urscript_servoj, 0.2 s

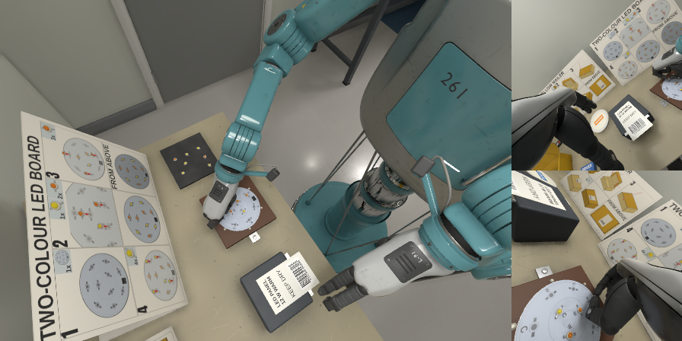R joints 34 30 -52 84 29 -49 22, 510 -156 828, 0 0 -100, 92 39 0, 0, tips 18 36 106, 19 54 108, 6 45 64. L joints 20 -4 -28 133 -14 -115 19, 397 100 1046, 0 0 -100, -100 0 0, 96, tips 15 12 123, 21 -106 124, 4 -106 125. Torso joints 401. Base. Camera 570 44 1484, -27 -36 -89, -85 53 4
servoj([0.5926, 0.5187, -0.9101, 1.4700, 0.4977, -0.8556, 0.3889]) # right
rq_move(255) # right
set_thumb([0.018, 0.036, 0.106]) # right
set_index([0.019, 0.054, 0.108]) # right
set_middle([0.006, 0.045, 0.064]) # right
servoj([0.3438, -0.0647, -0.4816, 2.3171, -0.2446, -2.0048, 0.3313]) # left
rq_move(0) # left
set_thumb([0.015, 0.012, 0.123]) # left
set_index([0.021, -0.106, 0.124]) # left
set_middle([0.004, -0.106, 0.125]) # left
set_torso([0.401])
set_base([0.000, 0.000, 0.0000])

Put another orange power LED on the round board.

servoj([0.5901, 0.5103, -0.9113, 1.4671, 0.4884, -0.8547, 0.3934]) # right
set_thumb([0.018, 0.040, 0.104]) # right
set_index([0.020, 0.052, 0.106]) # right
servoj([0.3435, -0.0647, -0.4807, 2.3169, -0.2438, -2.0042, 0.3311]) # left
